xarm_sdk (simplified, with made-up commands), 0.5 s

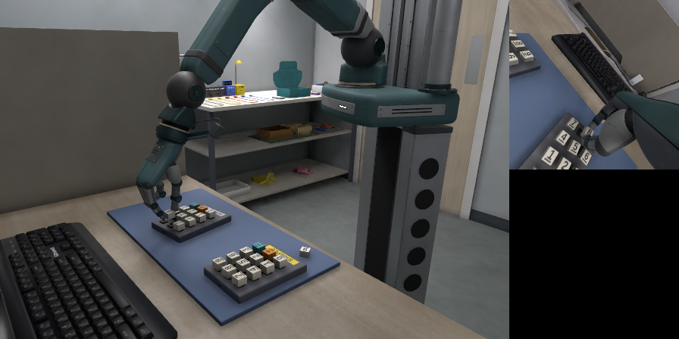R 604 288 60, -16 -16 -97, 82 52 -23, 5, tips 15 31 124, 16 59 125, 6 44 66. Camera 586 1008 365, -21 -93 -30, -98 22 0
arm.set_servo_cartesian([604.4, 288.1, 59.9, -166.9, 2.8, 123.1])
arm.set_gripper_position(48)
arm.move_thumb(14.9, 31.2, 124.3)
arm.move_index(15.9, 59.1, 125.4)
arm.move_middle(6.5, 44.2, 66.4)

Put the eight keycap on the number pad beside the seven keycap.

arm.set_servo_cartesian([602.0, 291.5, 57.7, -166.7, 2.6, 123.4])
arm.set_gripper_position(0)
arm.move_thumb(16.0, 36.2, 122.6)
arm.move_index(16.6, 53.2, 123.8)
arm.move_middle(6.4, 44.1, 66.1)
